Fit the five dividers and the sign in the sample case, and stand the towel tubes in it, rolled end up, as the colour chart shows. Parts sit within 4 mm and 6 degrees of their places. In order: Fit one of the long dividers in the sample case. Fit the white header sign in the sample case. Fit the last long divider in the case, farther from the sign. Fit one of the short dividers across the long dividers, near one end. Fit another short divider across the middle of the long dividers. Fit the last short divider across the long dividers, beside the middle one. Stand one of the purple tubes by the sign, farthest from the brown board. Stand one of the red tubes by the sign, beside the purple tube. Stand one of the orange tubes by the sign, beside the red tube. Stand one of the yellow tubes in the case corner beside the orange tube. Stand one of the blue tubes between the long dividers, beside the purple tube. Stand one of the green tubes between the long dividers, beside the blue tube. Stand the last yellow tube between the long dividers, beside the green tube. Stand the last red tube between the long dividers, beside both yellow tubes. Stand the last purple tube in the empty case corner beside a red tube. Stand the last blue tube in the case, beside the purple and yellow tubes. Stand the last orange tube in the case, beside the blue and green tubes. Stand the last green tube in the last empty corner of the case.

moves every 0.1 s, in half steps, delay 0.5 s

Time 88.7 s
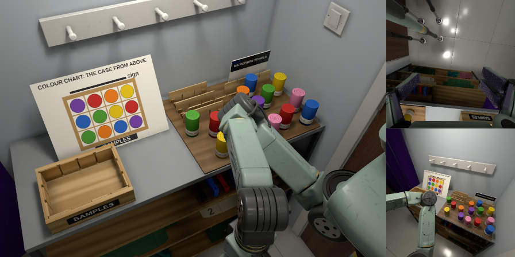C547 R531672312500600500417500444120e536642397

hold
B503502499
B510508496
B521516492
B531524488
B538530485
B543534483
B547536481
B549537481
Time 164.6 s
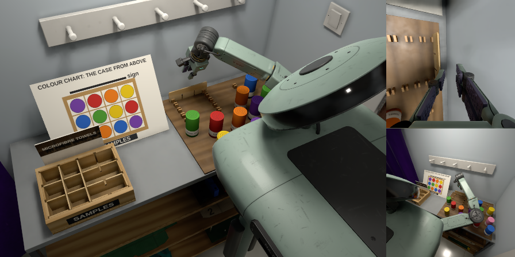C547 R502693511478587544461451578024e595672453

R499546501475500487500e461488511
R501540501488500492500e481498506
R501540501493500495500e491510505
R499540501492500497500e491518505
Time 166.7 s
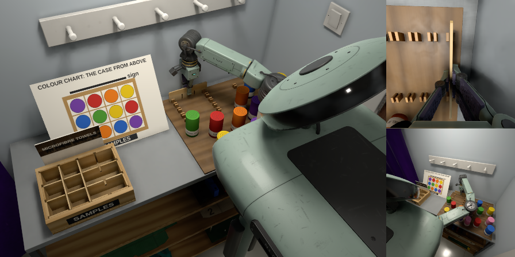C547 R501718513498600503455496589004e576674461

R500460500
R504456483503504500500
R515458454504512502500e539454478
R525458423506522500500e561446466
R525456402504528502500e563452462
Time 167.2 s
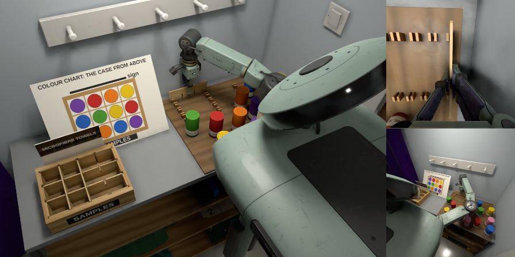C547 R501717513498600503455496589003e576673461

R517452393504532502500e551458464
R508444387501536501500
R496440385500540500500
R479444384497542500500e494456484
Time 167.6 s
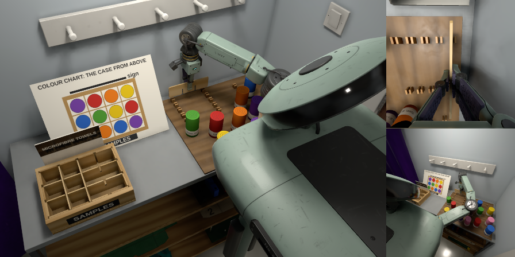C547 R503708508498600505458494591003e579666459

R460456385496544501500e472458493
R443468387496546501500e455452498
R431480388496546501500e434464511
R423492391497546503500e418486523
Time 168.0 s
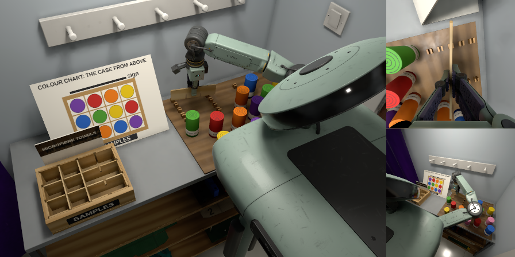C547 R506697486498599511481489598003e591656451

R416502395496546504500e402498529
R409508396496544504500e388508531
R406514399496544504500e380510525
R404520403496542504500e375514516
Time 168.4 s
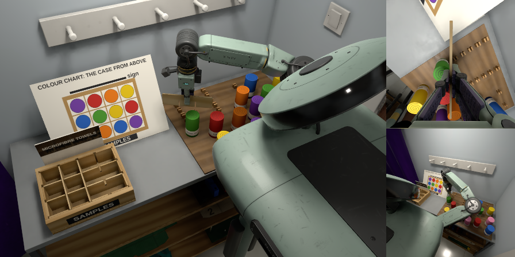C547 R499687461501599510514490598003e586645448

R403522410496538504500e374516506
R400524413496536504500e371522498
R398526414496536504500e376512483
R402526421496532504500e388512475
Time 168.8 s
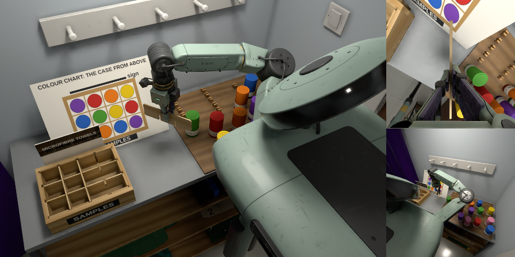C547 R481687438503600508546492588003e565643454

R406526432497528506500e392526473
R411526446498526504500e408522470
R425522462498522504500e432508470
R443514479498518504500e456504478
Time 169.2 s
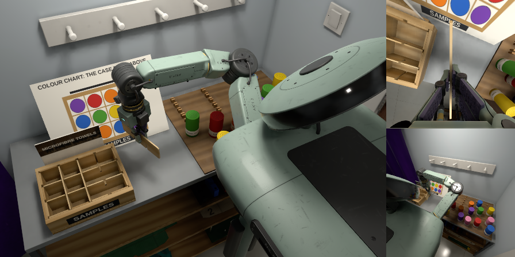C547 R459692417503600504571495571003e537647455

R464508493498512504500
hold
hold
R500500500
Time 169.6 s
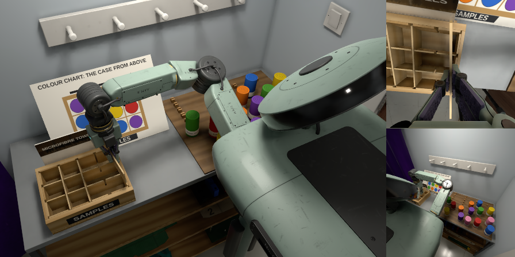C547 R439697403502600501585497553003e514650449

hold
hold
hold
hold
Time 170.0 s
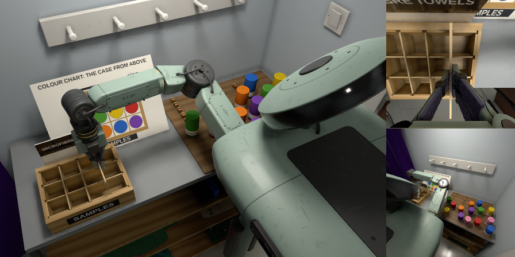C547 R431700400501600500589499545003e507651445

R500502500
R500506500
R501510499501500499500
R501512499
R500512500
R500512500
R500510500
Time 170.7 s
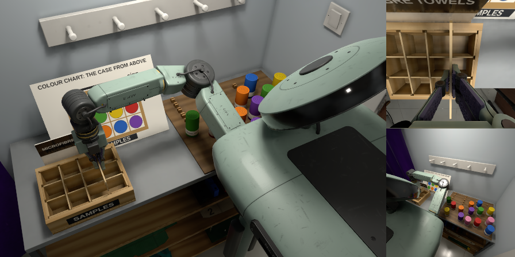C547 R431700399501600500589499545003e507651446

R500510500
R500512500
R500512500
R500508500
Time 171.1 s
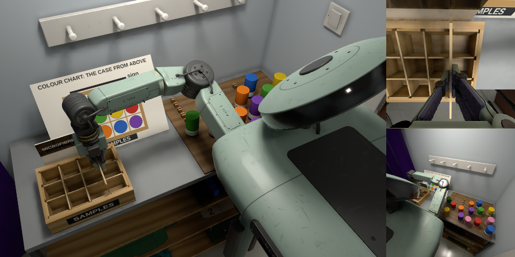C547 R431702399501600501589499545003e507652446

hold
hold
R500512500
R500524500
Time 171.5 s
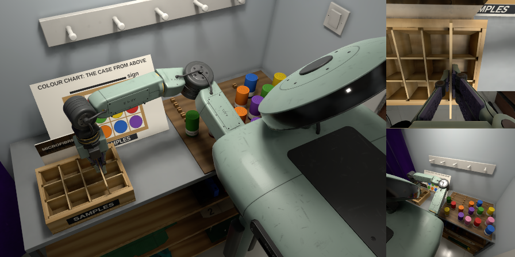C547 R431705399501600501589499545003e507653446

R500532500
R500536500
R500538500
R500534500
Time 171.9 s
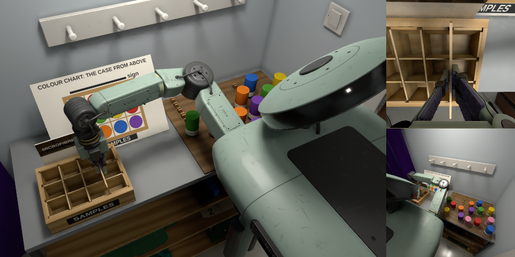C547 R431706399501600501589499545003e507653446

R500526500
R500516500
hold
hold
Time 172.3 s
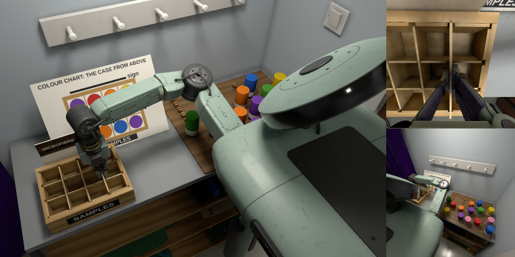C547 R431713399501600501589498545003e506656447

R500500500
hold
hold
hold
